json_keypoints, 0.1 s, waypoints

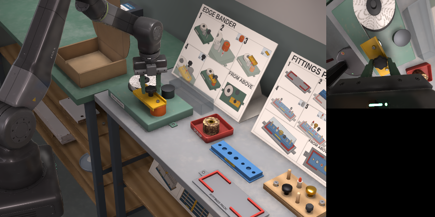R 536 288 107, -1 0 -100, 99 -12 0, 40. Base. Camera 149 -1275 1095, 22 80 -55, 96 -28 -2
{"arm": {"points": [536.7, 288.7, 226.8, 506.2, 291.7, 107.0, 565.8, 284.7, 106.7]}, "base": [0.0, 0.0, 0.000]}

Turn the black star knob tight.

{"arm": {"points": [537.2, 289.4, 227.0, 519.1, 306.8, 107.1, 554.8, 271.9, 107.0]}, "base": [0.0, 0.1, 0.000]}
